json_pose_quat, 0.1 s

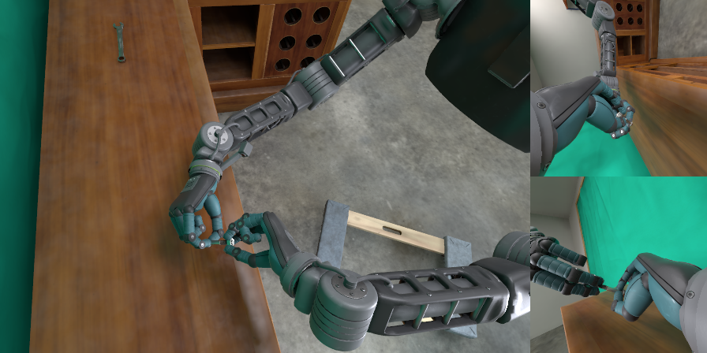R 736 -96 1056, 26 87 -42, 82 3 58, 0, tips 18 35 106, 20 50 107, 6 45 63, -10 43 56. L 701 -73 1084, 58 -59 -56, 72 69 3, 4, tips 15 -37 124, 24 -56 125, 5 -56 124, -10 -43 56. Base. Camera 827 66 1629, -40 -33 -85, -78 62 13
{"right": {"position": [0.736, -0.096, 1.056], "rotation": [0.157, -0.466, -0.700, -0.517], "gripper": 0.000, "thumb": [0.018, 0.035, 0.106], "index": [0.020, 0.050, 0.107], "middle": [0.006, 0.045, 0.063], "ring": [-0.010, 0.043, 0.056]}, "left": {"position": [0.701, -0.073, 1.084], "rotation": [0.435, 0.354, 0.810, -0.173], "gripper": 0.004, "thumb": [0.015, -0.037, 0.124], "index": [0.024, -0.056, 0.125], "middle": [0.005, -0.056, 0.124], "ring": [-0.010, -0.043, 0.056]}, "base": [0.000, 0.000, 0.000]}

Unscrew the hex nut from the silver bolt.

{"right": {"thumb": [0.021, 0.053, 0.097], "index": [0.025, 0.030, 0.088], "middle": [0.006, 0.044, 0.063]}, "left": {"position": [0.699, -0.072, 1.084], "rotation": [0.383, 0.139, 0.871, -0.276], "gripper": 0.000, "thumb": [0.016, -0.047, 0.119], "index": [0.023, -0.051, 0.123], "middle": [0.005, -0.050, 0.122], "ring": [-0.010, -0.042, 0.057]}}
